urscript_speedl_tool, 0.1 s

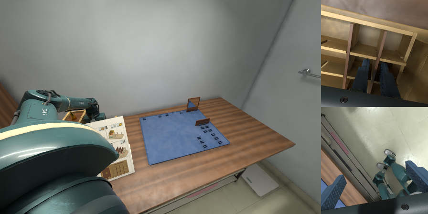R 432 203 -7, 0 100 -1, 0 -1 -100, 110. L -405 560 558, 0 100 0, -98 0 -20, 20. Base. Head 40 34. Camera 623, 0 56 83, 100 0 0

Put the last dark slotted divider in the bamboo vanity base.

speedl(in_tool([0.000, 0.000, 0.000, 0.00, 0.00, 0.00]), a=5) # right
rq_move(0) # right
speedl(in_tool([0.000, 0.001, -0.058, 0.00, 0.00, 0.00]), a=5) # left
rq_move(209) # left
set_base([0.000, 0.000, 0.00])
set_head([0.00, 0.00])
